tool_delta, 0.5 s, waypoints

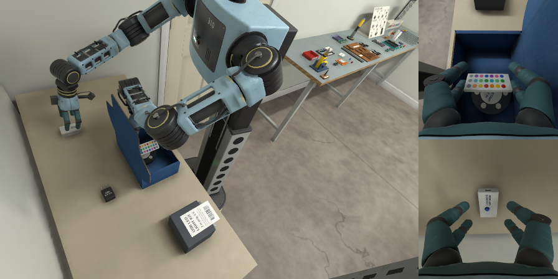R -407 744 628, -14 99 -9, 56 0 -83, 61, tips 19 -39 131, 19 39 131, -19 38 131, -19 -38 131. L -83 711 526, 37 77 -52, -81 0 -58, 68, tips 19 42 131, 19 -42 131, -19 -48 131, -19 48 131. Base. Camera 811, 16 75 64, 98 -21 0

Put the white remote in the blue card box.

R500500500500500500501t500500500i500500500m500500500r500500500 L466500542500504500503t500504500i500496500m500543493r500457493 B500500500
